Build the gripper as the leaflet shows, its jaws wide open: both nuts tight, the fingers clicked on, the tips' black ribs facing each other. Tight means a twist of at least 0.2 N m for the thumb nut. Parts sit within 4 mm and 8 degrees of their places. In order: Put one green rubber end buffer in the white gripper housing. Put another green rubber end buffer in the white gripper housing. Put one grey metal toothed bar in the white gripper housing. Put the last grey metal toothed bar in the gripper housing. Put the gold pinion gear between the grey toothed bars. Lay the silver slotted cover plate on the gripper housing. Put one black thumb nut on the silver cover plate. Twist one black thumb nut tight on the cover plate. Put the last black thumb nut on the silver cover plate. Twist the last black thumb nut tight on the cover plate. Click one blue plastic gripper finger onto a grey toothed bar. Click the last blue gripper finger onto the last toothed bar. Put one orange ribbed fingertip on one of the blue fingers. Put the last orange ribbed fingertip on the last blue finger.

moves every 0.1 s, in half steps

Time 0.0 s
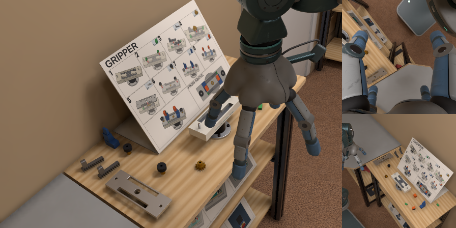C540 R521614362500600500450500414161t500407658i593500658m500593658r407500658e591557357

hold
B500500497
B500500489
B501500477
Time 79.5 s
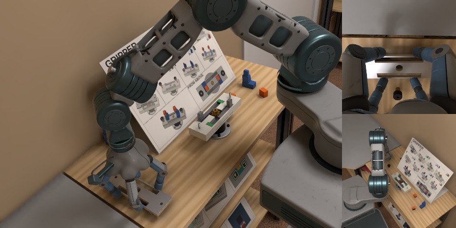C540 R452675388500600500487500599082t500450657i551500657m500551658r449500657e508568404

R533442533500468500500
R551436551501452498500
R565434567500440500500
R572438573500432500500
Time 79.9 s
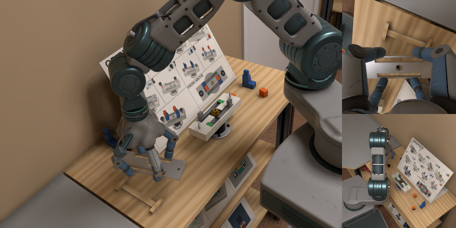C540 R463662399499600500453500588082t500450657i551500657m500551658r449500657e520559411

R579446579501430498500
R582454582501430498500
R584462582501430498500
R585470584501430498500
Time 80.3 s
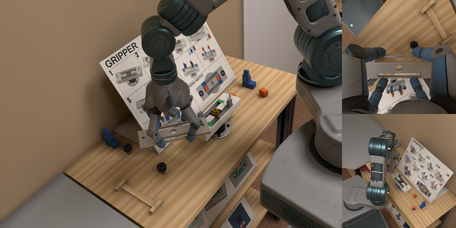C540 R480653416499600500415499553082t500450657i551500657m500551658r449500657e540550419

R587482585501432498500
R589492585501434498500
R588502583502440499500
R581510577504446499500
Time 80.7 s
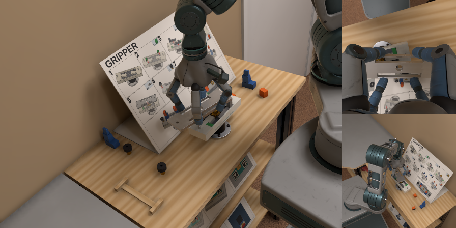C540 R499652433499600500400499510082t500450657i551500657m500551658r449500657e557547424

R564516562504458501500
R546518545502472501500
R523514523502486499500
R506510508
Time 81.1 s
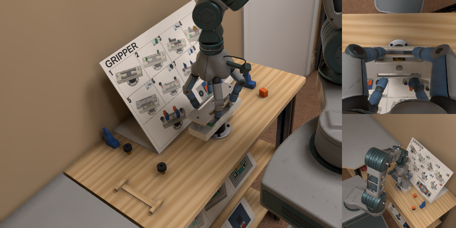C540 R507655441499600501400499491082t500450657i551500657m500551658r449500657e563546426

R500504500
R500500500500500500500
hold
hold
hold
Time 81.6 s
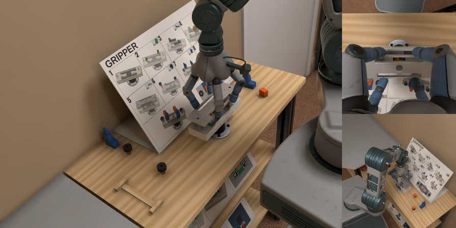C540 R507656441499600501400499491082t500450657i551500657m500551658r449500657e563546426

hold
R501500498
R499500498
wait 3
R502506501
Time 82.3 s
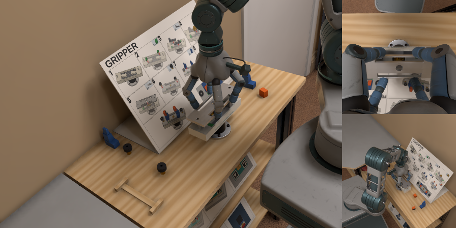C540 R507656441499600501400499491082t500450657i551500657m500551658r449500657e562546426

R502514501499500498500
R502516501
R500514500
R500508500t500518496m499469491
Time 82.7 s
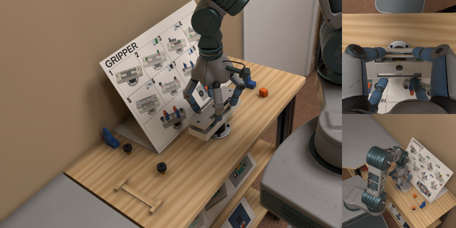C540 R507659441500600501400500491082t500450657i551500657m500551658r449500657e560547426

hold
R500500500
Rm499469491
Rm499469491
R500502500m499469491
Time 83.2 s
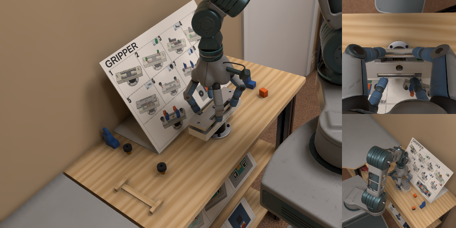C540 R507660441500600501400500491082t500450657i551500657m500551658r449500657e560547427

R500510500m499469491
R500516500m499469491
R500516500m499469491
R500512500m499469491e497508503
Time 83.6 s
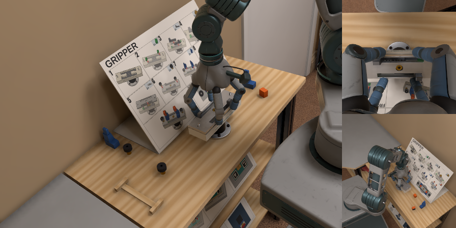C540 R507663441500600501400500491082t500450657i551500657m500551658r449500657e558548427

Rm499469491
Rm499469491
Rm499469491
Rm499469491
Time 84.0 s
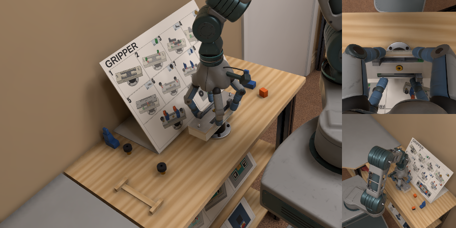C540 R507663441500600500400500491082t500450657i550500657m500551657r449500657e558549427

R500502500t500514498i477500495m499477494r524500494
Rt500505500i492500499m500492499r508500499
Rt500499500i501500500m500501500r499500500
Rt500497500i503500500m500503500r497500500
Rt500495500i505500500m500505500r495500500
Rt500493500i506500500m500507500r494500500
R500500500t500494500i506500500m500506500r494500500
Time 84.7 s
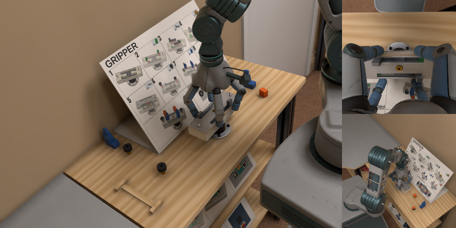C540 R507664441500600501400500491093t500444657i556500657m500556658r444500657e557549427

Rt500497500i503500500m500503500r497500500
hold
Rt500501500m500499500r501500500
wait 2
R495480495t500512500i488500500m500488500r512500500
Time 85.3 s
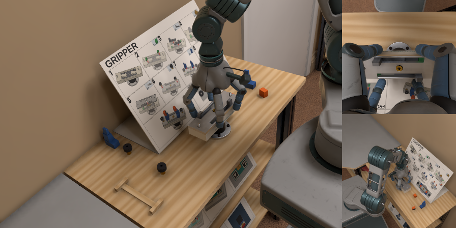C540 R507663441500600501400500491098t500442657i559500657m500558658r442500657e557549427

R486460484500496500500
R461448459500482500500t500512500i488500500m500488500r512500500
R439450434498466499500t500512500i488500500m500488500r512500500
R420464419498448499500t500511500i488500500m500488500r512500500
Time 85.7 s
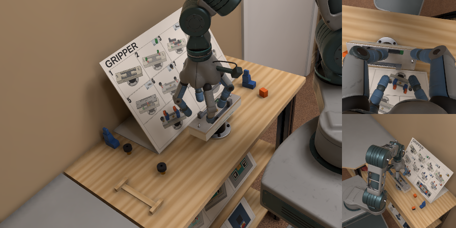C540 R499654433499600500402500479070t500456657i545500657m500545658r455500658e558547424

R413484415498432499500t500511500i488500500m500487500r512500500
R408512416500418500500t500511500i488500500m500487500r512500500
R407534420500410500500t500510500i489500500m500489500r511500500
R414556426500408500500t500503499i495500498m500495498r506500498
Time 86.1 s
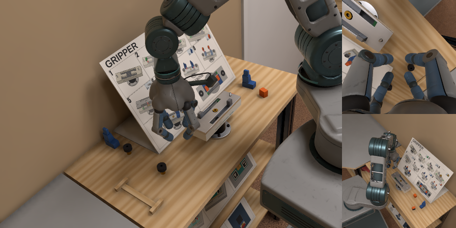C540 R478656414501600500435500424039t500471657i530500657m500529658r470500658e540550420

R422570436499414502500t500503500i496500500m500496500r504500500e402546470
R440570453499434502500t500502500i497500499m500496499r504500499e422546475
R460556471499458502500t500505499i493500498m500492498r508500498
R481532487499480502500t500501500i499500500m500499500r501500500
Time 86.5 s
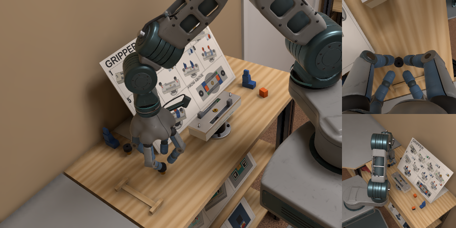C540 R467669405501600500473500404030t500475656i525500656m500524656r476500656e523559414

Rt500503499i496500499m500495498r504500498
Rt500499501i502500501m500501501r499500501
Ri502500501m500503501r498500501
R500500500i502500502r497500502
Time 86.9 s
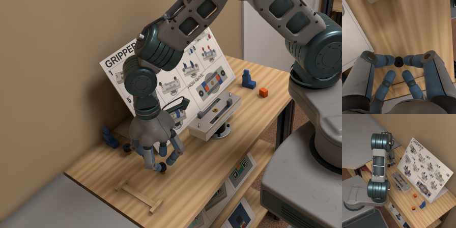C540 R467670405500600500473500404031t500474657i526500656m500524657r475500657e522559414

R500508500
R500520500
R500530500
R500530500
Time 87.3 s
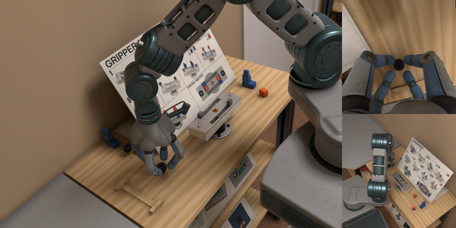C540 R467675405501600500473500404033t500474657i526500658m500526657r474500658e520561414

R502522501
hold
hold
hold
Rt500505500i494500500m500496500r505500500
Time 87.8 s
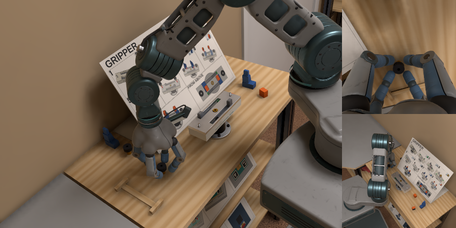C540 R467676405500600500473500404033t500474657i526500658m500526657r474500658e519562414

hold
Rt500505500i494500500m500496500r505500500
Rt500505500i494500500m500496500r506500500
Rt500505500i494500500m500496500r506500500
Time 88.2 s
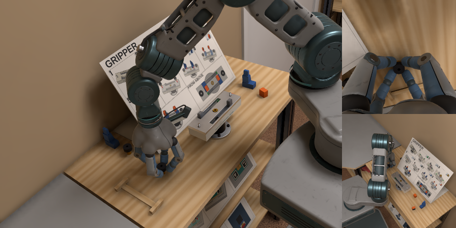C540 R467676405500600500473500404023t500480658i520500658m500522657r479500658e519562414

Rt500499500i499500499m500496500r501500499
Rt500502499i495500498m500497499r505500498
Rt500507496i489500494m500492496r511500494
Rt500511495i484500492m500487493r516500492
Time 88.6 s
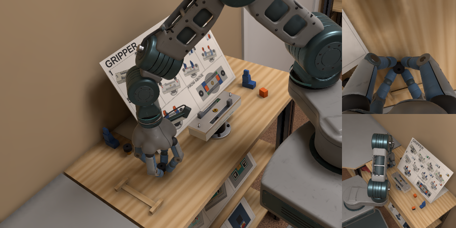C540 R467676405500600500473500404021t500480657i519500658m500520657r480500658e519562414

Rt500511495i483500492m500486493r517500492
Ri483500492
hold
hold
R503484503501490502500t500509496
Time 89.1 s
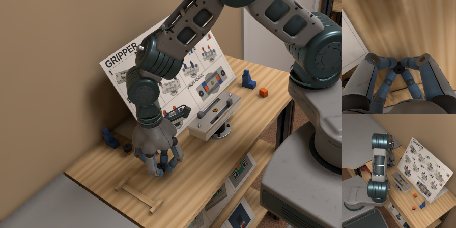C540 R467676405500600500474500403019t500481657i518500658m500520657r481500658e519562414

R510466509501478502500
R524452519500458500500
R536450528501438498500
R545448534500424500500
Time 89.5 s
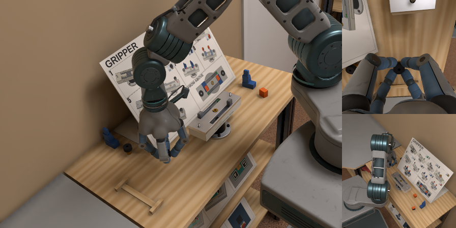C540 R472667409499600500509500400019t500481657i518500658m500520657r481500658e527557416

R551446540500418500500
R557446544501414498500
R558450546501414498500
R560458547501416498500
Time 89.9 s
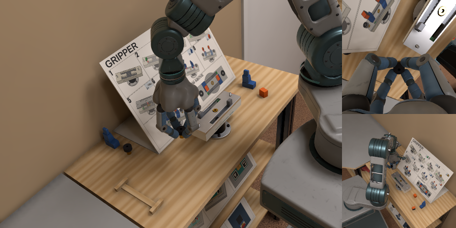C540 R484656418499600500565500424019t500481657i518500658m500520657r481500658e542550420

R560466547501422496500
R551482540501436496500
R536496530501454498500
R518506517501476498500
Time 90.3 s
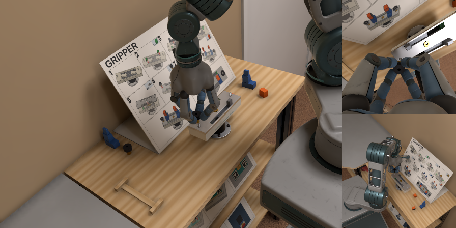C540 R494653426501600500590499457019t500481657i518500658m500520657r481500658e553547423

R507508506501492498500
hold
hold
hold
R500506500
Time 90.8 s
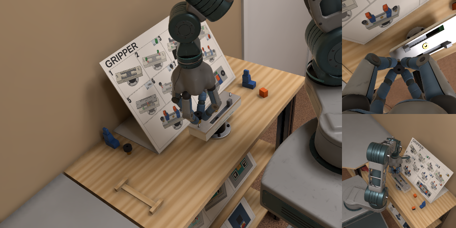C540 R494653426501600500591499458019t500481657i518500658m500520657r481500658e553547423

R500514500
R500516500
R500514500
R501510498499500502500
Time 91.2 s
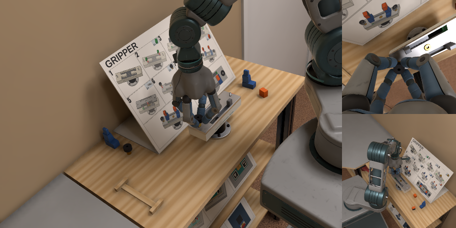C540 R494657426501600500591499458019t500481657i518500658m500520657r481500658e551548423

hold
hold
R500502500500548500500
R500502500498596499500
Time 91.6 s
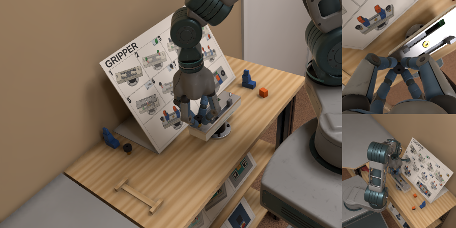C540 R494657426501600500579499439019t500481657i518500658m500519657r481500658e551548423

R501502498498618499500e501506502
R501502498500620500500
R501502498500620500500
R501502498500620500500
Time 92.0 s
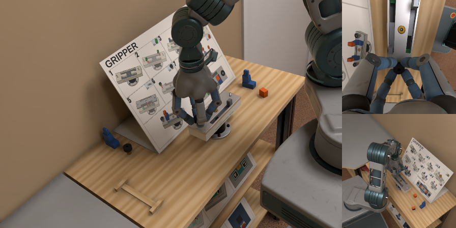C540 R494657426500600499505499400019t500481657i518500658m500519657r481500658e552548423

R501502498498622499500
R501502498498622499500
R501502498500620500500
R499502498500620500500
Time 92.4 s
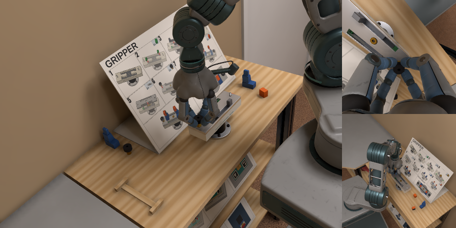C540 R494657426499600500427499431019t500481657i518500658m500519657r481500658e552547423

R499502498498620499500
R499502498498620499500i484499492r516499492
R499502498500620500500i484499492r516499492
R499502498500622500500i484499492r516499492
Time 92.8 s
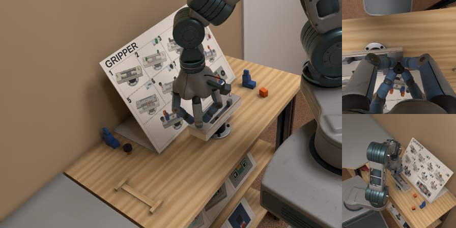C540 R494657426499600500401499511019t500481657i518500658m500519657r480500658e552547423

R499502498500622500500i484499492r516499492
R498502499498620499500i484499492m500486493r516499492
R498502499500620500500i484499492r516499492
R498502499500620500500i484499492r516499492
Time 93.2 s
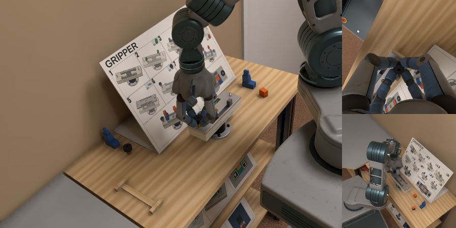C540 R494657426500600501444499583019t500481657i518500658m500519657r480500658e551547423

R498502499499620502500i484499492r516499492
R498502499499620502500i484498492r516498492
R498502499500622500500i484498492r516498492
R498502499500622500500i484498492r516498492
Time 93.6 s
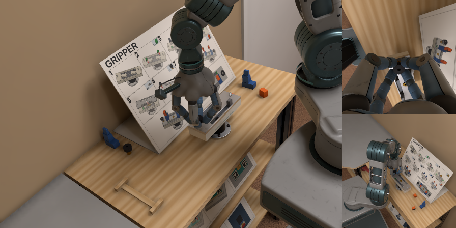C540 R494657426500600501527499596019t500481657i518500658m500519657r480500658e550547422

R500502500500620500500i484498492r516498492
R500502500500620500500t500507497i488499494m500490495r512499494
R500502500500620500500t500502499i496500498m500496498r504500498
R500502500500612500500t500499500i501500500m500501500r499500500
